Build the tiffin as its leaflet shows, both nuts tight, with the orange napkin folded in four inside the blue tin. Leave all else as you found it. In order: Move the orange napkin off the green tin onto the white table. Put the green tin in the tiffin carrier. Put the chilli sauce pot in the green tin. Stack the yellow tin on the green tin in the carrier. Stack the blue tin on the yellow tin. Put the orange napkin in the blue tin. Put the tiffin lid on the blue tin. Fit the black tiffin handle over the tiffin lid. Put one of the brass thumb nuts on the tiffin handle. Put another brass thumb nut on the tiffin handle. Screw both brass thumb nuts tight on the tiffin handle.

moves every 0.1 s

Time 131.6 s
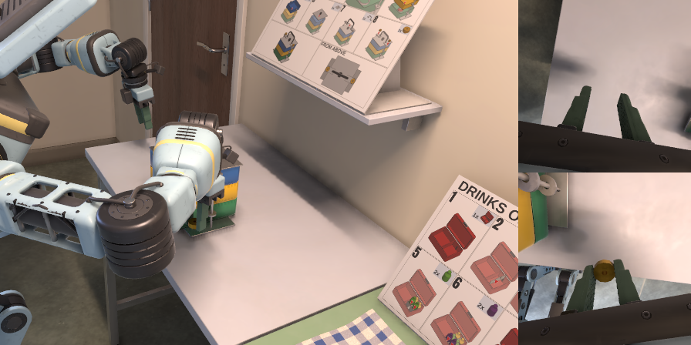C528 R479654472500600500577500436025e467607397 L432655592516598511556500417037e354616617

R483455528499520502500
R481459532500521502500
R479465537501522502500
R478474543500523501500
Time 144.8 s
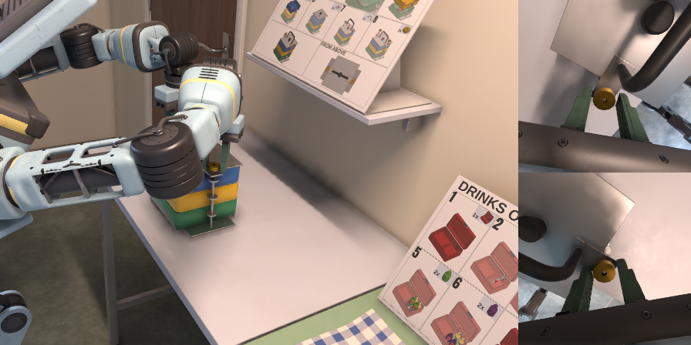C528 R488638501501600500599499488033e473594426 L462638543500600500442500419033e395597580

R500500500500446500500 L500500500500446499500
R500500500500446500500 L500500500500445499500
R500501500500446499500e501504500 L500500500500445500500
R500500500500446499500 L500500500500446500500
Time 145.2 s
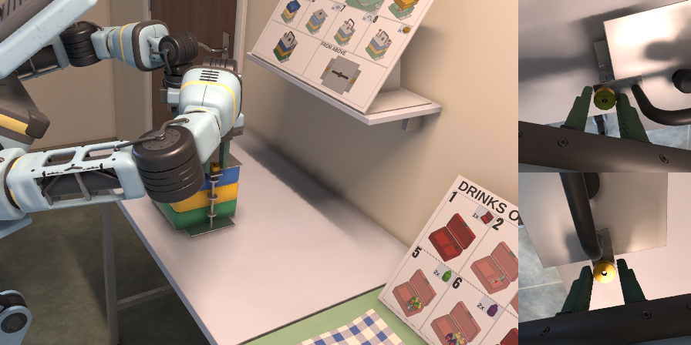C528 R488638501500600501577499564033e473596427 L462638543500600500520500402033e395596580

R500500500499446499500 L500500500500446500500
R500500500499446499500e501504501 L500500500500446499500
R500500500500446500500 L500500500500446499500
R500500500500446500500e501503500 L500500500500446500500e498493498
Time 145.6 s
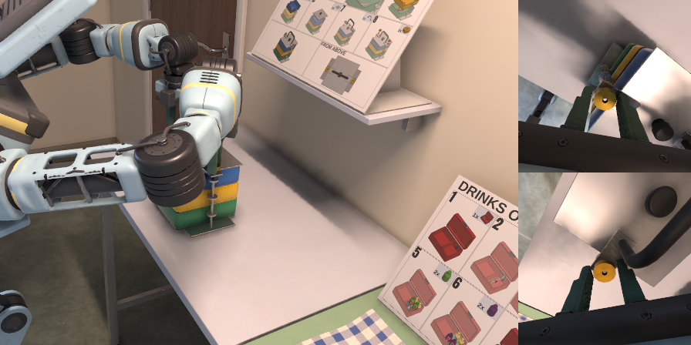C528 R487638501500600500507500600033e474598427 L461638543500600500585500447033e394594580

R500500500500446499500 L500500500500446500500
R500500500500446499500 L500500500500446499500
R500500500499446500500e501504502 L500499500500446499500
R500500500499446500500 L500500500499446500500
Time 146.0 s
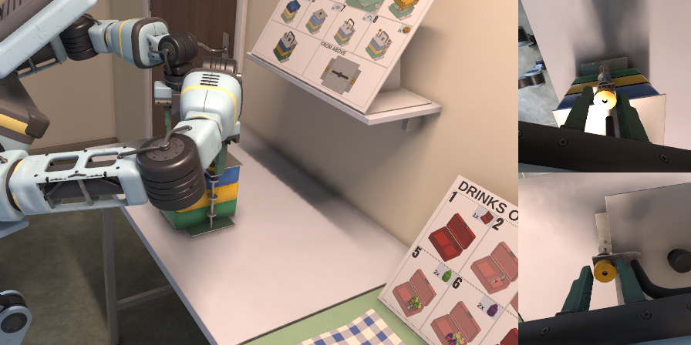C528 R488638501500600500432500574033e474600427 L462638543500600500597499525033e393591579

R500500500500449499467e500500500 L500500500499450500467
R500501500500468500500 L499501500500469500500
R500500500500493500500 L499499500500492500500
R500500500500521500500 L499499500500521500500
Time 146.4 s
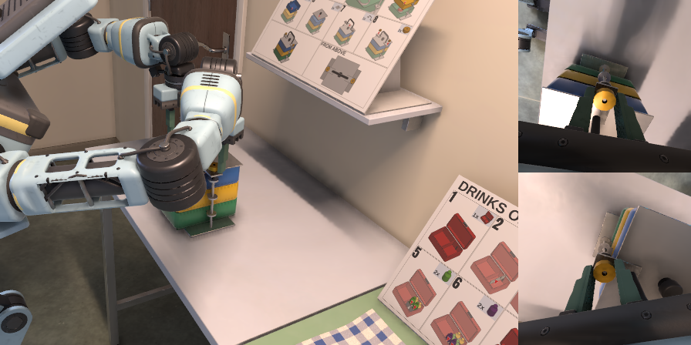C528 R488638501500600500412500548027e474600428 L462638543500600500584500555027e393590579

R500500500501543500500 L499499500500544500500
R500500500501552500500e499495498 L499499500500553501500
R500500500500554501500 L499499500501555501500
R500500500500555501500 L499499500500555500500
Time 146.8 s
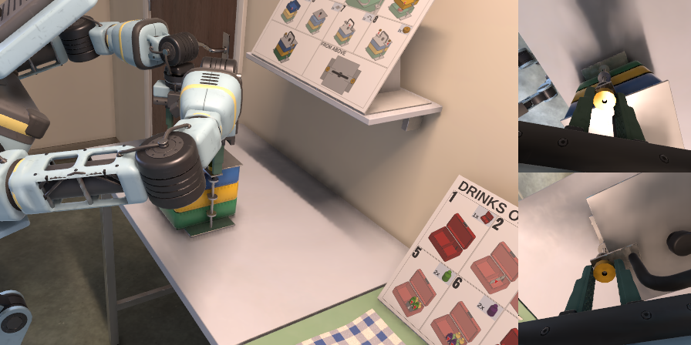C528 R488638501500600500471500596027e474599427 L462638543500600500598500480027e394592580

R500500500501554500500e499496498 L499499500500555501500
R500500500501554500500 L499499500500554501500
R500500500500554500500 L499499500500554500500
R500500500501554501500e499495499 L499499500500555500500
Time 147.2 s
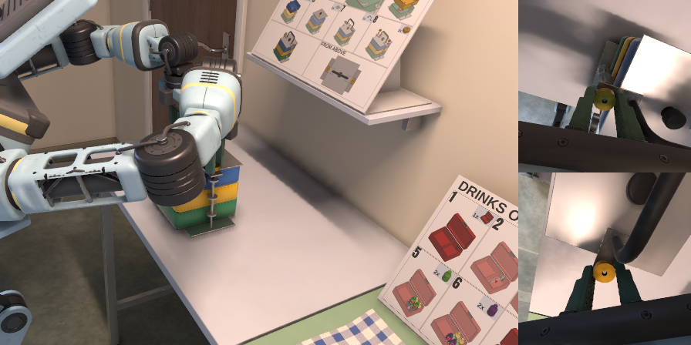C528 R488638501501600500550500587027e474598427 L462638543501600500553499415027e394595580

R500500500501554501500 L499499500501555501500
R500500500500555500500 L499499500501555501500
R500500500500554500500e498493499 L499499500500554501500
R500500500500554500500 L499499500500554501500
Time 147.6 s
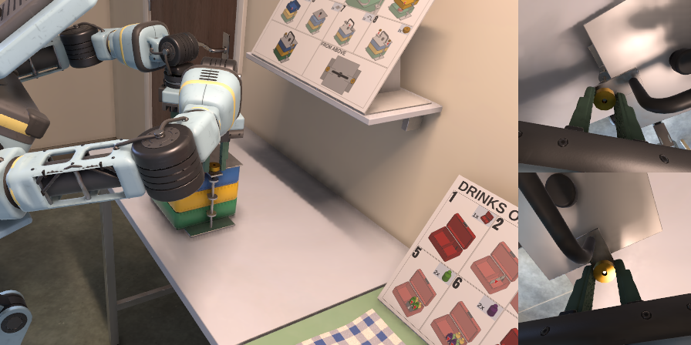C528 R487639501500600500597500523027e473595427 L462638543500600500475500403027e395597580

R500500500500554500500 L499499500500555501500
R500500500501554501500e499496499 L499499500500554501500
R500500500501554501500 L499499500500554501500
R500500500500554500500e498494499 L499499500500554501500
